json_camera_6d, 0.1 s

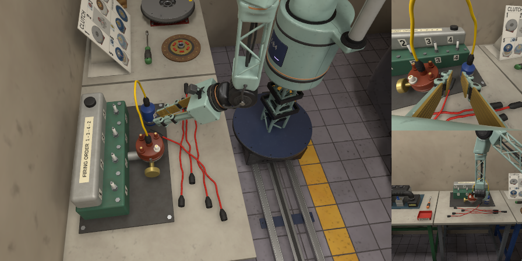R -121 -50 1075, -77 21 60, 23 -79 57, 30. Base. Camera 991, 0 -54 -84
{"arm": {"position": [-0.121, -0.050, 1.075], "rotation": [-0.592, -0.578, -0.562, 0.226, -0.788, 0.572], "gripper": 0.030}, "base": [0.000, 0.000, 0.000]}

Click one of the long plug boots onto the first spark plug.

{"arm": {"position": [-0.127, -0.027, 1.095], "rotation": [-0.558, -0.592, -0.581, 0.215, -0.780, 0.588], "gripper": 0.030}, "base": [0.000, 0.000, 0.000]}
